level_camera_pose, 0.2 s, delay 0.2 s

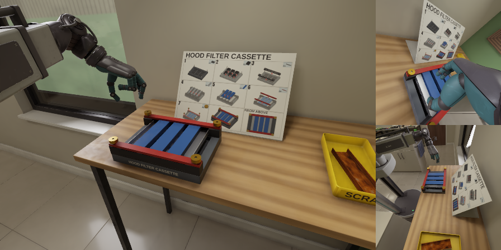R -206 240 622, 1 100 1, 98 -1 21, 60, tips 15 10 122, 23 85 123, 6 85 123, -8 31 78, -18 32 70. Base. Camera 425, -3 50 86, 100 6 0
R449560405501600501598499521060t500500500i500500500m500500500r500500500l500500500 B500500500

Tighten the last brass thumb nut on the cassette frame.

done
